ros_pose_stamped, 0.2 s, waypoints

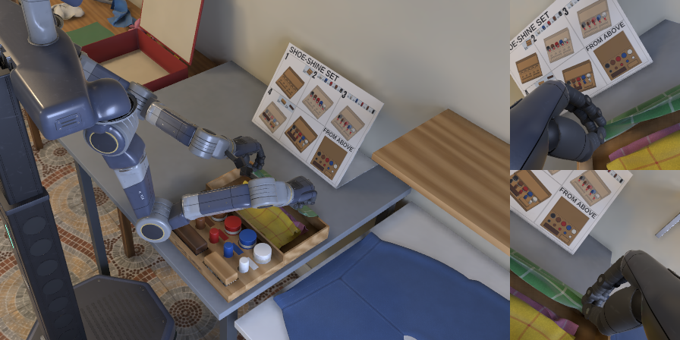R 513 -400 110, 28 8 -96, 95 12 29, 0, tips 16 37 123, 22 45 124, 7 44 124, -10 43 56, -22 42 51. L 499 -209 104, 28 -3 -96, -95 -14 -28, 0, tips 18 -44 121, 23 -58 125, 7 -55 124, -11 -43 56, -22 -42 51. Base. Camera -294 -1252 1290, 45 59 -67, 82 -58 4
right_pose: {position: {x: 0.5131, y: -0.3999, z: 0.1103}, orientation: {x: 0.652, y: 0.743, z: 0.123, w: 0.081}}
right_gripper: {position: 0.0000}
right_thumb: {thumb_x: 0.0164, thumb_y: 0.0369, thumb_z: 0.1233}
right_index: {index_x: 0.0224, index_y: 0.0451, index_z: 0.1239}
right_middle: {middle_x: 0.0070, middle_y: 0.0444, middle_z: 0.1243}
right_ring: {ring_x: -0.0101, ring_y: 0.0430, ring_z: 0.0559}
right_little: {little_x: -0.0219, little_y: 0.0417, little_z: 0.0509}
left_pose: {position: {x: 0.4987, y: -0.2090, z: 0.1038}, orientation: {x: -0.746, y: 0.650, z: -0.119, w: 0.083}}
left_gripper: {position: 0.0000}
left_thumb: {thumb_x: 0.0179, thumb_y: -0.0443, thumb_z: 0.1213}
left_index: {index_x: 0.0232, index_y: -0.0576, index_z: 0.1249}
left_middle: {middle_x: 0.0067, middle_y: -0.0546, middle_z: 0.1237}
left_ring: {ring_x: -0.0105, ring_y: -0.0430, ring_z: 0.0563}
left_little: {little_x: -0.0221, little_y: -0.0422, little_z: 0.0514}
base: {forward: 0.0000, left: 0.0000, turn_left: 0.000}

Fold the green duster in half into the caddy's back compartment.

right_pose: {position: {x: 0.5091, y: -0.4005, z: 0.1084}, orientation: {x: 0.652, y: 0.743, z: 0.127, w: 0.084}}
right_thumb: {thumb_x: 0.0168, thumb_y: 0.0528, thumb_z: 0.1165}
right_index: {index_x: 0.0197, index_y: 0.0373, index_z: 0.1201}
right_middle: {middle_x: 0.0054, middle_y: 0.0372, middle_z: 0.1195}
right_ring: {ring_x: -0.0103, ring_y: 0.0432, ring_z: 0.0559}
right_little: {little_x: -0.0214, little_y: 0.0417, little_z: 0.0508}
left_pose: {position: {x: 0.4947, y: -0.2089, z: 0.1026}, orientation: {x: -0.746, y: 0.650, z: -0.118, w: 0.083}}
left_thumb: {thumb_x: 0.0169, thumb_y: -0.0562, thumb_z: 0.1162}
left_index: {index_x: 0.0221, index_y: -0.0481, index_z: 0.1218}
left_middle: {middle_x: 0.0058, middle_y: -0.0478, middle_z: 0.1206}
left_ring: {ring_x: -0.0107, ring_y: -0.0432, ring_z: 0.0561}
left_little: {little_x: -0.0217, little_y: -0.0421, little_z: 0.0513}
base: {forward: 0.0001, left: 0.0001, turn_left: 0.000}
